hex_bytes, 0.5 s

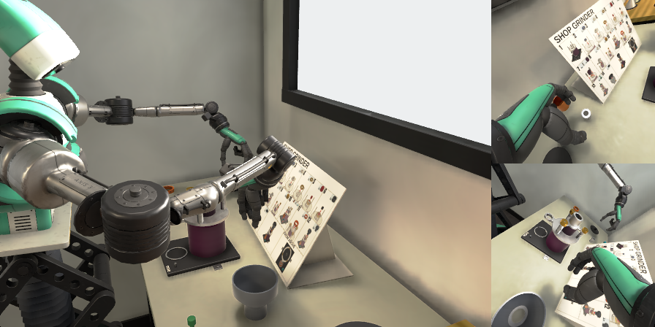R 3 449 824, 0 100 0, -37 0 93, 30, tips 15 24 124, 24 69 125, 6 70 125, -10 40 66, -22 39 59. L -52 489 1316, -7 97 -25, -97 0 25, 66, tips 15 -6 124, 23 -87 125, 6 -87 125, -10 -40 66, -21 -39 59. Base. Camera 651, -1 35 94, 100 2 0

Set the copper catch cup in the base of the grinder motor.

800800800800800800B1980080080080080080080080080080080080080080080071767087B9568D43934F1800800800800800800800800800800800800800800800800800800
